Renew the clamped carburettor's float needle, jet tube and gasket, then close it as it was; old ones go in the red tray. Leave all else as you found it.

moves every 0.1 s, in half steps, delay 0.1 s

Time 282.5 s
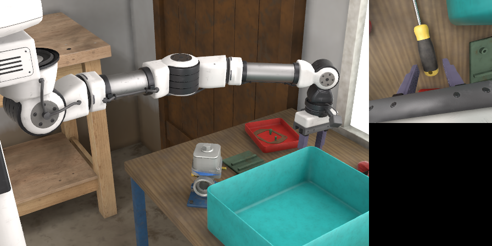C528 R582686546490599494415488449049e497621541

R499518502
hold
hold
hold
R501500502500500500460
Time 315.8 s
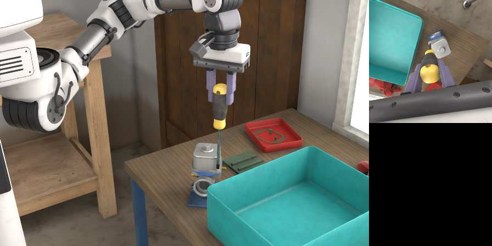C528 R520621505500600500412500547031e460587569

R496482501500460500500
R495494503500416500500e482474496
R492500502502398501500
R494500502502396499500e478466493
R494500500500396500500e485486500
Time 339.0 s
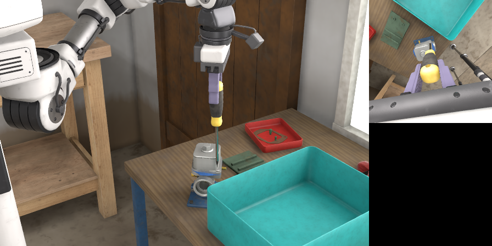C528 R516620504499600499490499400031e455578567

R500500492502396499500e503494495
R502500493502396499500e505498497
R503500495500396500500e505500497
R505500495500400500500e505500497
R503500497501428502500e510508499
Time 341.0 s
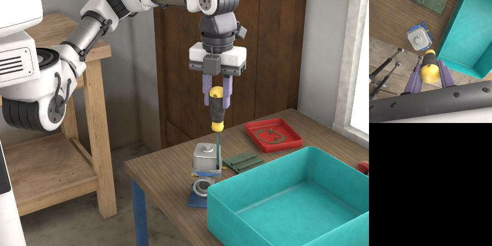C528 R517622502500600499591500458031e457579567

R497500503500582500500
R497500505498580501500
R497500505498570501500
R499500504500556500500e497502503
R499500502500550500500
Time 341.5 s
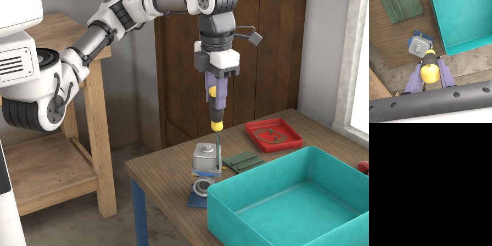C528 R516622503500600499541499409031e460588569

R499500502500548500500e501506502
R501500504500550500500e492492502
R501500504500550500500e494490500
R501500504500550500500
R501500504500548500500
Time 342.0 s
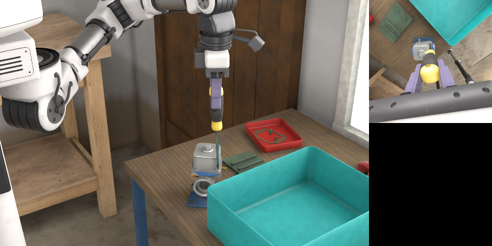C528 R516622504500600500496500400031e459587569

R501500502500536500500e502506501
R501500502500524500500e494490500
R501500502500518500500e490486501
R501500502500518500500e492488500
R500500500500494500500e504508501
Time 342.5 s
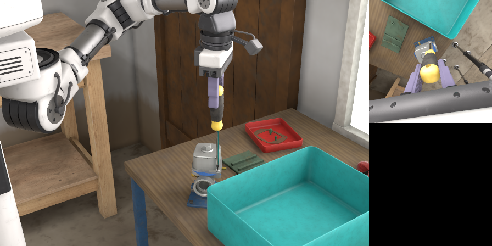C528 R517622504499600499470499405031e459587570

Re506510500
hold
hold
hold
R500478500
R500456500
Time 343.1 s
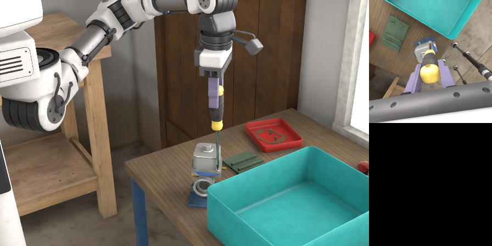C528 R517622504499600499474499404031e459588570

R499444498
R500444500
R497442505500492500500
R491446515500478500500
R476462535502446499500
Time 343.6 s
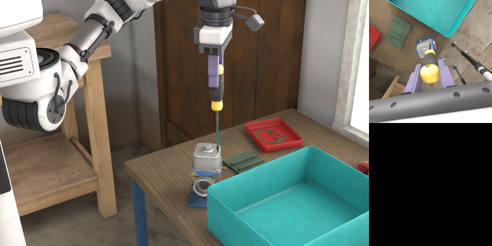C528 R516608505499600499476499403031e459581567

R461486558502416499500
R454508568500404500500
R455526564500406500500e404488521
R468540544501432502500
R483544523501464502500
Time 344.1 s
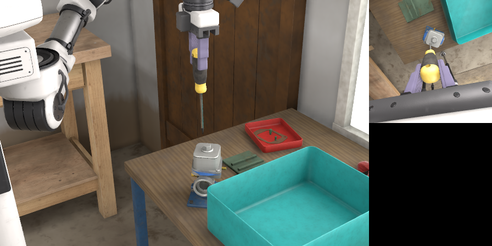C528 R506606519500600499546499411031e438574571

R494530510500486500500
hold
hold
hold
R501514504500518500500
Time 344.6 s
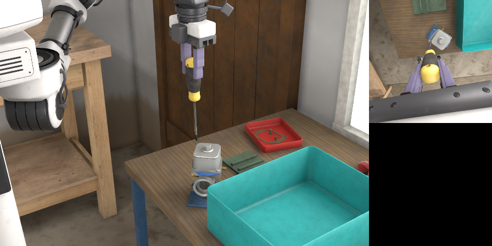C528 R504612522500600499560499420031e432575573

R500530508500532500500
R500530506500526500500
R499520502500512500500
R498510501
R500504500500502500500
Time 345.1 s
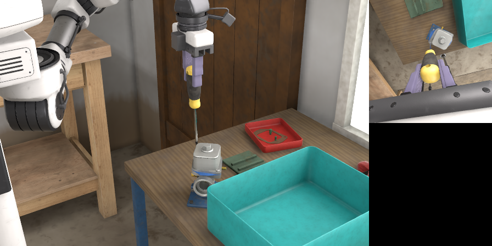C528 R504618523500600499546499411031e433580575

R500500500
hold
hold
R500506500
R500512500
R500512500
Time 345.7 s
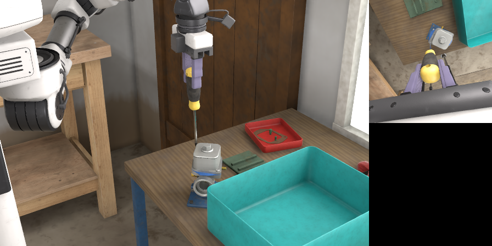C528 R504619523500600499545499411031e433581575

R500508500
R500504500
hold
hold
R499500502500542500500
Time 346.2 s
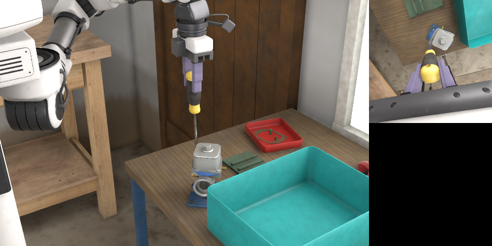C528 R504621523500600499545499411031e433582576

R500500506500584500500
R502500508500600500500e510524508
R502500508498602501500e499504502
R502500506499602498500e499506502
R503500505499602498500e498500501
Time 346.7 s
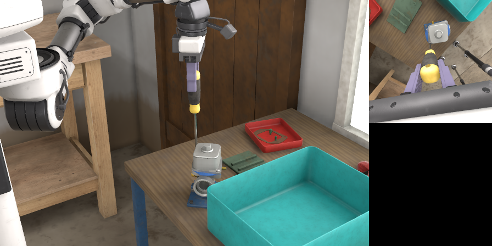C528 R504621525500600499477499403031e435587577

R505500505498602501500e502500499
R507500504498600501500e502500499
R507500502500602500500e502498499
R507500502500602500500e506504500
R506500500500602500500e504496499
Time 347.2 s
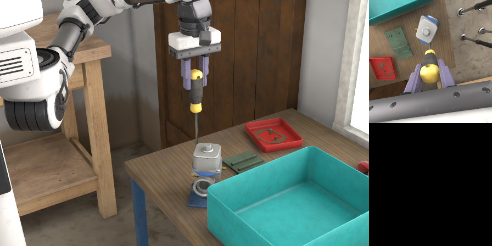C528 R506621526500600500407500462031e436587577

R506498500500594500500e508502500
R504488499500560500500
R500478500500514500500
R496482501502460499500
R494494502502418499500
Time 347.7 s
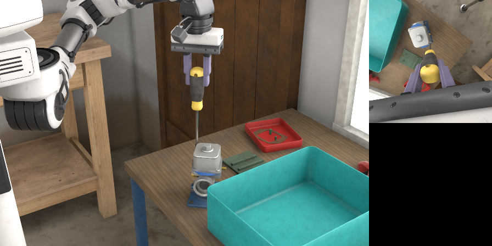C528 R507619526500600499403500524031e438587577

R494500500500398500500e472462489
R492500500500396500500
R493500498501396502500e484480494
R493500496500396500500e491490496
R495500495500396500500e494496500
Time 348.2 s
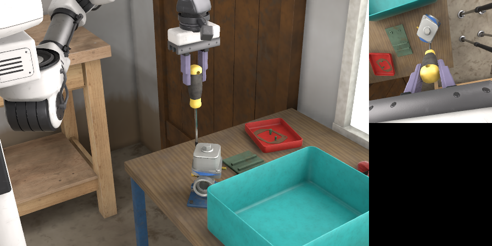C528 R505618526500600500420500440031e432578574

R495500495500396500500e501504502
R496500493500396500500e499496498
R498500492501396502500e501492496
R500500492501396502500e506500498
R502500493502396499500e506500498
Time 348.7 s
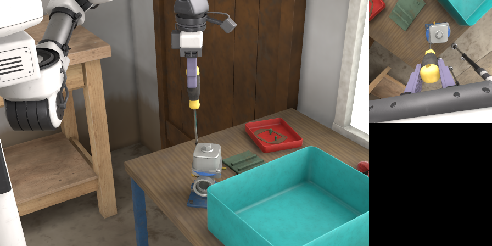C528 R504618524500600499505499400031e431577574

R503500495502396499500e509506502
R504498493501396502500e513508503
R505500495501396502500e510502499
R505500497502402499500e508502500
R503500497502428499500
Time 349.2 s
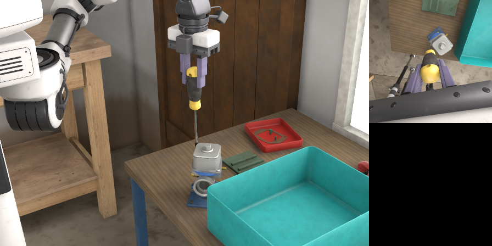C528 R505619522500600499586500449031e433578574

R501500498500458500500
R502500499500480500500
hold
hold
hold
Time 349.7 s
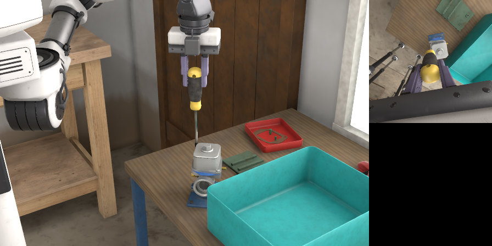C528 R506619522500600500599500484031e433576573

R499506498
R499512498
R499512498
R498508501498508501500
R496504501498544501500e512534513
R494502502500584500500
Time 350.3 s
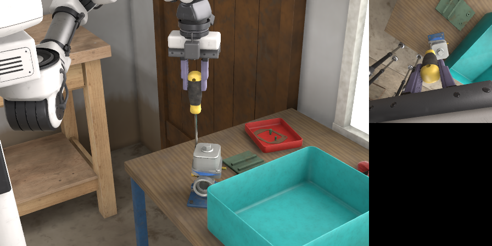C528 R505621522500600499598500482031e433577573

R495502503500604500500
R495500505498608501500e509534512
R498500507498608501500e502520508
R498500507498608501500e499506502
R500500506498608501500e492496500
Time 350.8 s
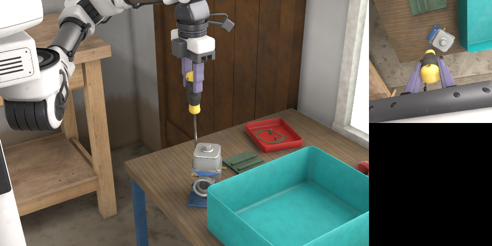C528 R504621523500600500546500411031e437587577

R500500508498608501500e494500502
R502500508498608501500e499504502
R504500507498608501500e496494499
R503500505498608501500e500500500
R505500505498608501500e502504501
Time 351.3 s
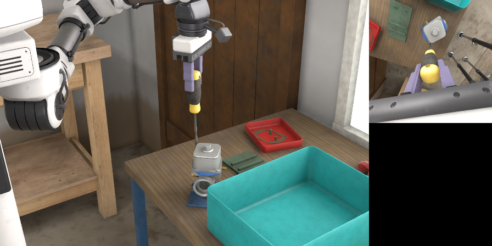C528 R505621525500600500448500414031e436587577

R507500502498608501500e501494498
R507500502498606501500e504498499
R506500500500608500500e506500498
R506498498500602500500e508500498
R504488499500562500500
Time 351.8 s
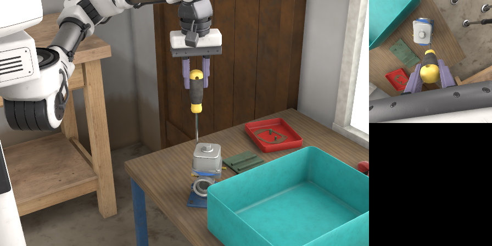C528 R506621526500600500400500498031e436587577

R502478499501514502500
R498482501500460500500e485466489
R494494502502418499500
R492500500502400499500
R492500500500396500500e479474491
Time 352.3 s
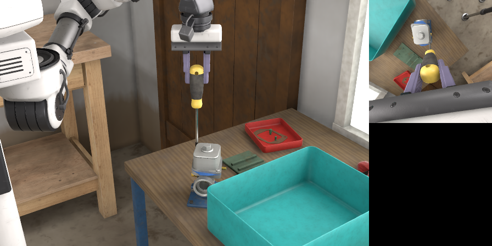C528 R506618526500600500400500494031e434581575

R493500498500396500500e492500502
R495500497500396500500e494498500
R495500495500396500500e496496499
R494500493500396500500e501504502
R496500493502396499500e502502501
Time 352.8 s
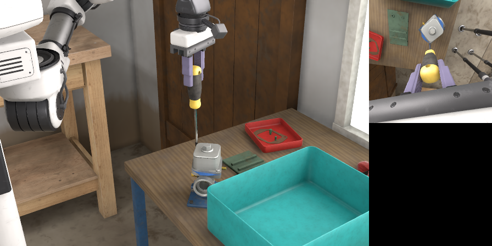C528 R504618525500600500449499414031e431577574

R498500492502396501500e504500499
R500500492501396502500e507506502
R502500493500396500500e504498499
R502500493500396500500e503492495
R502500493502396499500e506500498
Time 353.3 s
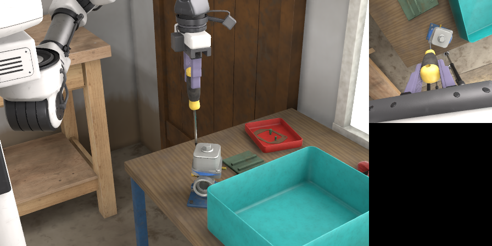C528 R504619523500600499543500410031e432577574

R505500495502396499500e508500498
R507500496500400500500e513510503
R505500497500428500500e511508501
R502500499500458500500
R500500500500480500500
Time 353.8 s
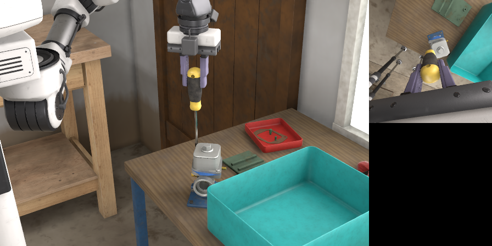C528 R505619522500600499597500476031e434578574

hold
hold
hold
R500506500
R498512501
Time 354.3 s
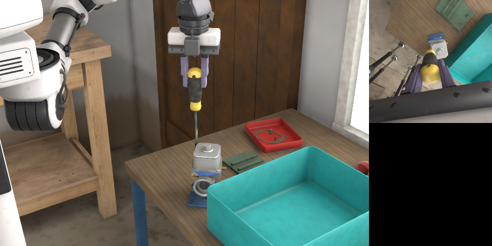C528 R505619522500600499599499484031e433577573

R498512501
R500508500500508500500
R498504501500546500500
R495500503500586500500
R495500505500604500500
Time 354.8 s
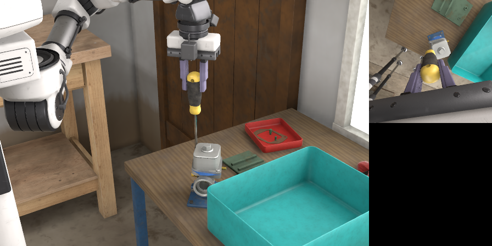C528 R505621522500600500592500461031e434580575

R495500505498606501500e513530509
R496500507498606501500e497508505
R496500507500608500500e492500502
R498500507500608500500e494500502
R500500508498608501500e496502501
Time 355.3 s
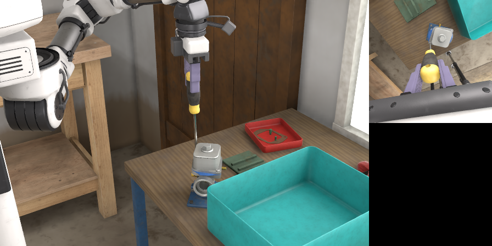C528 R504621524500600500517500401031e436587577

R502500508498608501500e498500501
R504500507500608500500e500500500
R505500505500608500500e501496498
R505500505500608500500e506504500
R507500504500608500500e504498499
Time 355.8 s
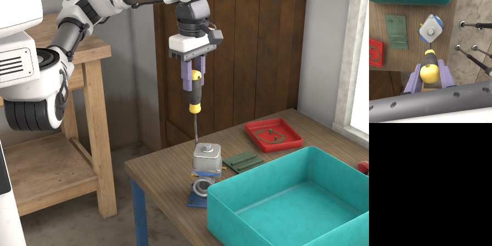C528 R505621525500600500425500434031e435587577

R507500502500608500500e503490495
R508500500500608500500e506498498
R508498500500600500500e503492497
R504488501500562500500e498482494
R500478500500516500500e496478493
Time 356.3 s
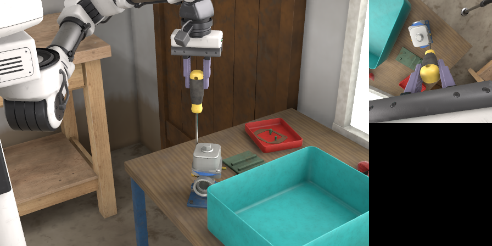C528 R507621526500600500402500522031e437586577

R496482501502460499500e490476492
R494494502502416499500e481472491
R492500500500400500500
R493500498500398500500e481478492
R493500498500396500500e489488497
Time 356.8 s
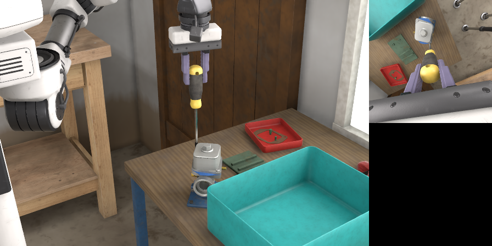C528 R505618526500600500406500466031e432579574

R495500497500396500500e494494500
R495500495500396500500e501504502
R494500493500396500500e498498499
R496500493501396502500e499494496
R498500492501396502500e504502501
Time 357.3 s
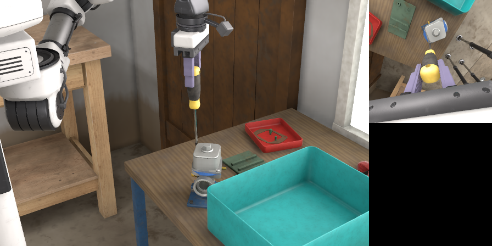C528 R504619525500600500476500403031e431577574

R500500492502396499500e509508502
R502500493502396499500e506502500
R502500493500396500500e506498498
R504500493500394500500e506498498
R505500495501394502500e505496497
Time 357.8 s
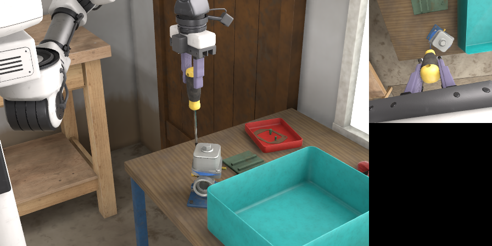C528 R504619522500600499567499426031e432577574

R505500497501402502500e508500498
R503500497502428499500e511510503
R502500499502458499500
R502500499500482500500
R502498499500494500500
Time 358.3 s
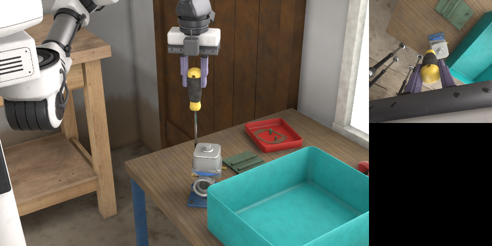C528 R505619522500600500599500483031e434578574

hold
R500500500
hold
R498508499
R498514499
R500512500
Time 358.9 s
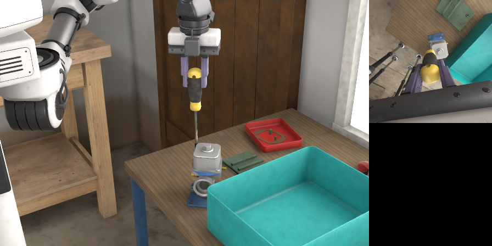C528 R505619521500600500599500484031e434578574

R500508500500508500500
R496504501500544500500e511532512
R495500503498586501500
R495500505498604501500
R495500505498606501500e506526509
